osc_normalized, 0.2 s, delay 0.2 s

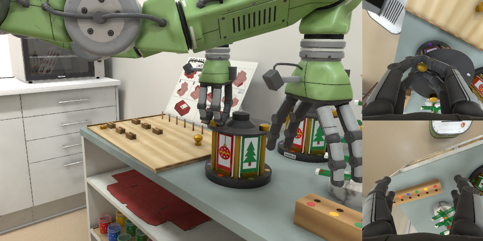R 484 -332 175, 0 0 -100, 0 100 0, 126, tips 18 -74 147, 18 74 147, -18 74 147, -18 -74 147. L 480 -7 155, 0 0 -100, 78 62 0, 0, tips 19 3 145, 18 -6 146, -18 -4 146, -18 5 146. Base. Camera 135 -702 353, 33 91 -25, 94 -34 1

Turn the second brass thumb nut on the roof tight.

[0.000, 0.000, 0.000, 0.000, 0.000, 0.000, -1.00, 0.000, 0.000, 0.000, 0.000, 0.000, 0.000, 0.000, 0.000, 0.000, 0.000, 0.000, 0.000, 0.003, -0.002, 0.003, -0.002, 0.001, -0.644, 1.00, 0.000, 0.000, 0.000, 0.000, 0.000, 0.000, 0.000, 0.000, 0.000, 0.000, 0.000, 0.000, 0.000, 0.000, 0.000]
